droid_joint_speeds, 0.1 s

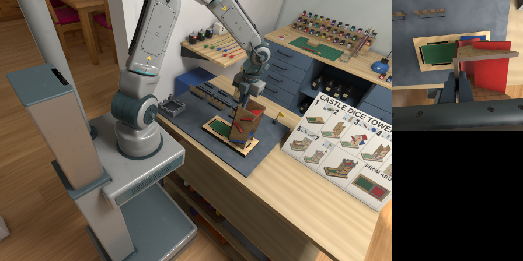R joints -18 23 -44 117 21 48 -44, 467 -130 217, 0 0 -100, 11 -99 0, 5. Torso joints 560. Base. Camera -187 -489 754, 52 48 -71, 73 -67 9

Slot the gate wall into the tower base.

[-0.01, 0.01, 0.00, 0.00, -0.01, 0.00, 0.00, 0.84, 0.001, 0.000, 0.000, 0.00]
